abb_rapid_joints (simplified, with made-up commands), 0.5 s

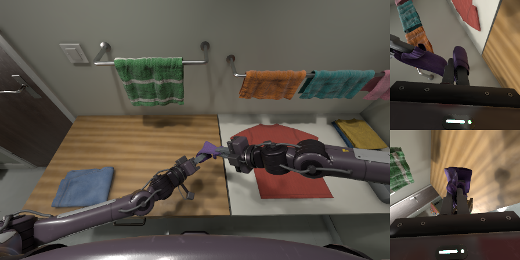R joints 92 70 -125 132 -10 -17 -1, 427 -91 1036, 47 60 -64, -57 -35 -75, 6. L joints 18 42 -75 107 22 -6 95, 450 -33 967, 69 -70 -21, 21 47 -86, 4. Torso joints 847. Base. Head 0 52. Camera 129 -1 1551, 61 0 -79, 0 -100 0
T_ROB_R: MoveAbsJ [91.6,70.2,-125.0,131.7,-10.4,-16.8,-0.6], v10, fine, tool0;
T_ROB_R: g_MoveTo 6.1;
T_ROB_L: MoveAbsJ [17.5,41.9,-74.8,106.9,21.5,-6.2,94.6], v10, fine, tool0;
T_ROB_L: g_MoveTo 3.8;
Set_torso [847.3];
Set_base [0.0,0.0,0.0];
Set_head [0.1,52.0];

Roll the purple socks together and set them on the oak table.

T_ROB_R: MoveAbsJ [89.2,70.3,-125.9,131.0,-5.4,-16.3,-3.7], v20, fine, tool0;
T_ROB_R: g_MoveTo 6.9;
T_ROB_L: MoveAbsJ [15.8,41.5,-72.6,106.5,20.1,-5.3,107.4], v20, fine, tool0;
T_ROB_L: g_MoveTo 0.2;
Set_torso [849.4];
Set_base [0.1,0.1,0.0];
Set_head [0.1,51.9];
